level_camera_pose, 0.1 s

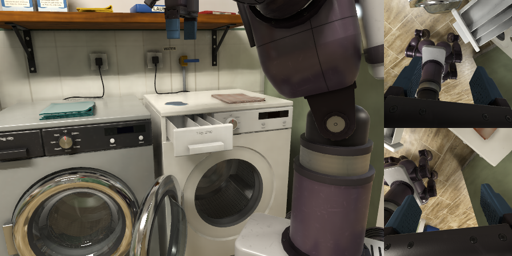R 279 -71 1123, 0 100 0, 48 0 88, 94. L -27 -59 851, -1 100 2, 52 -1 86, 77. Camera 1056, -1 25 97, 100 3 0
R570482531500600500548500588094 L493485463499600502552499586077

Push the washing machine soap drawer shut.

L497496462494600507563498578053
